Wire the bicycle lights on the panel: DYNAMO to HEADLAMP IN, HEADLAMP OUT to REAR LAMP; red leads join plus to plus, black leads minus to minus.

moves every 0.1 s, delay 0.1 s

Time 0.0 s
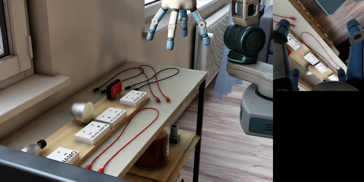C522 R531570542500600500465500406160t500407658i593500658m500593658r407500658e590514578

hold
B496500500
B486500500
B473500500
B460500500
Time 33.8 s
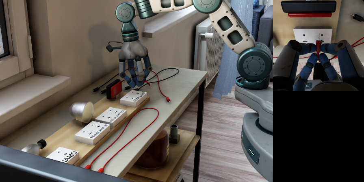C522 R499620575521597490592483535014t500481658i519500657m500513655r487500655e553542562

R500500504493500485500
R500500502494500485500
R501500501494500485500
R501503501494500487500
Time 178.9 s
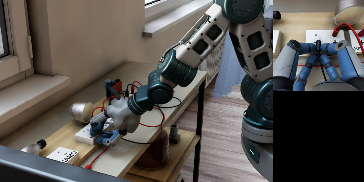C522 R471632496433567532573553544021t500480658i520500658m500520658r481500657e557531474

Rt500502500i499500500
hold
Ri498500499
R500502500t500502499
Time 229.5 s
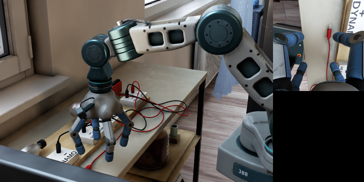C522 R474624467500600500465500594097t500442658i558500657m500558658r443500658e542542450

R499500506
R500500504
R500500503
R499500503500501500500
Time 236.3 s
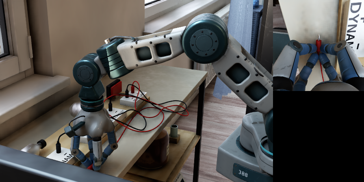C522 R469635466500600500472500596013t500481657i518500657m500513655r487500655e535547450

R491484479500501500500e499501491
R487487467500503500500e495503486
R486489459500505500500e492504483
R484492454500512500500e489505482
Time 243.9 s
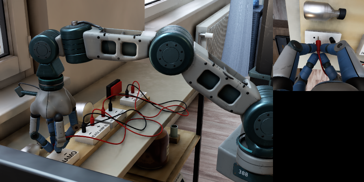C522 R445620460500600500591500542012t500482657i518500658m500513655r487500655e517554450

R499502492497500492500
R499504489496500489500
R500507495497500492500
R502508499
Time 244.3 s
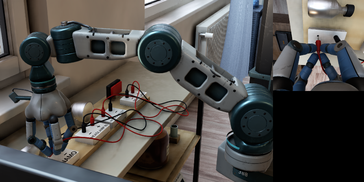C522 R445622457511599496590491543012t500482657i518500658m500513655r487500655e509553454

R501507499
R499506500e502499499
R496502502500500502500e503498497
R494500502501500504500e503500496
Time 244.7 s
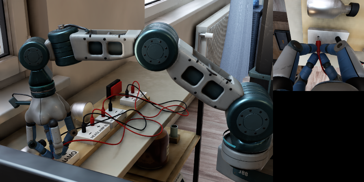C522 R445624457511599496590492543012t500483657i517500657m500513655r487500655e509553454

R493500503502500504500e503500495
R493500502502500504500e503504494
R492500503502500504500m500498499e500503495
R492502503502500504500r503500499
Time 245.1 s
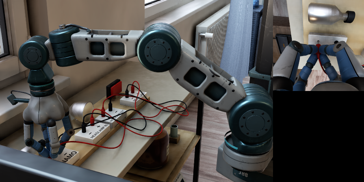C522 R442623458505600498590496543010t500485656i514500656m500515656r485500656e510553452

R491504503502500504500
R493504502501500504500
R496502501i498500499r503500499
Rt500501500i499500499m500499499r502500499
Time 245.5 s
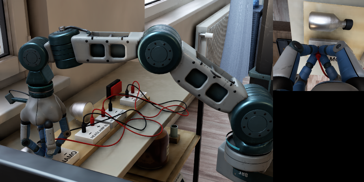C522 R439624460500600499590500543010t500485656i514500656m500515656r485500656e510554452

hold
Ri499500500m500499500
hold
Rt500503499i495500498m500495498r505500498
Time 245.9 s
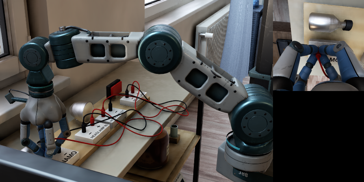C522 R439624459500600500590500543011t500485656i514500656m500515656r485500656e510554452

R499502500t500506497i490500495m500490495r510500495
R498504500t500506497m500489495r511500495
R499506500t500507496i489500494m500489494r512500494
R499509500t500508496i488500493m500487493r513500493
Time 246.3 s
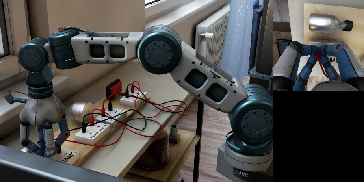C522 R439625459500600500590500543008t500487656i513500655m500514655r486500656e510554452

R500511500t500509496i486500492m500486492r515500492
R500511500t500509495i485500491m500485491r516500491
R500512500i485500492m500485492
R500513500
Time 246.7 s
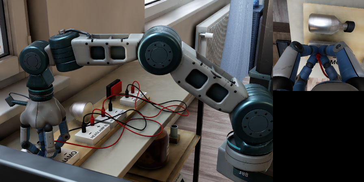C522 R438627460499600500590501543007t500487655i512500655m500513655r486500655e510555452

hold
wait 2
R500504499
R500499499i486500492r515500492
R500498500t500505498i491500495m500490495r510500495
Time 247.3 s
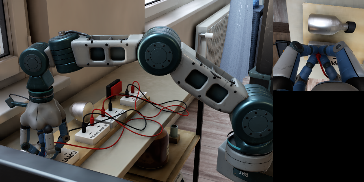C522 R438627460500600500590500543007t500487655i513500655m500513655r486500655e510555452

R500497500t500496501i502500500m500502500r498500500
R500493500t500490502i510500502m500510502r491500502
R501487500t500489502i512500502m500511502r489500502
R502481499m500510502
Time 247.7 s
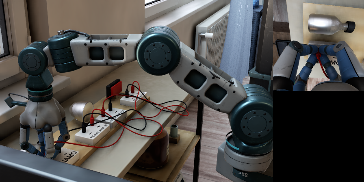C522 R438626460500600500590500543014t500483656i516500656m500516656r484500656e510554452

R502477499t500497501i505500501m500505501r496500501
R504474498i501500500m500501500r499500500
R506471497t500498500i502500500m500502500r498500500
R511465495
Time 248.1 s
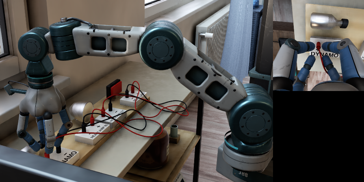C522 R440615459500600500590501543031t500475658i525500658m500525657r476500658e512550452

R516461493t500496499i504500500m500505500r496500500
R524462489
R529467486t500496500i505500500m500505500r495500500
R532475485500500499500t500497500m500503500
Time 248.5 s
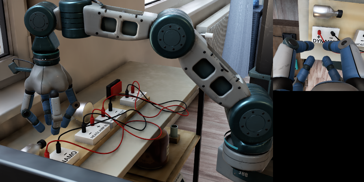C522 R448600455499600500590501543039t500471657i528500658m500529657r472500658e521541449

R530483487
R519491491
Re505498492
Re498501493
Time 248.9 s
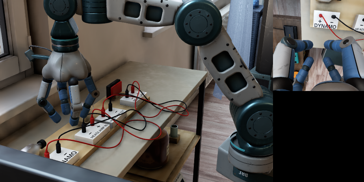C522 R458593450499600500590500543044t500469657i531500658m500531658r469500658e529536446

Re498501494
R501500500
Re499507498
R500500500
